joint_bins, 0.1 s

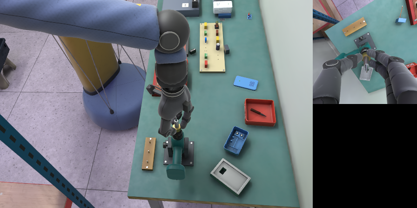R joints 106 46 -117 84 -76 12 38, 850 -441 978, -1 0 -100, 2 100 0, 10, tips 0 -17 175, 15 14 177, -15 18 178. Torso joints 734. Base. Camera 1122 -799 1712, -41 43 -80, 81 57 -10

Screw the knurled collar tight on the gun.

131 127 123 128 132 131 138 0 128 128 128 128 128 128 128 128 128 129 128 128 128
